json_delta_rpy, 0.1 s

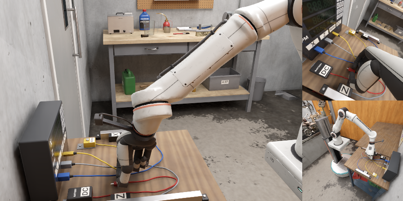R 698 7 12, 23 24 -94, 0 -97 -25, 5, tips 24 48 154, 25 86 156, 9 62 106, -14 57 94, -30 56 85. Base. Camera 709 646 547, -14 -91 -40, -99 16 0

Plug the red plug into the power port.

{"arm": {"position": {"x": -0.3, "y": -4.4, "z": -1.4}, "rotation": {"roll": -1.8, "pitch": 0.3, "yaw": 0.0}}}
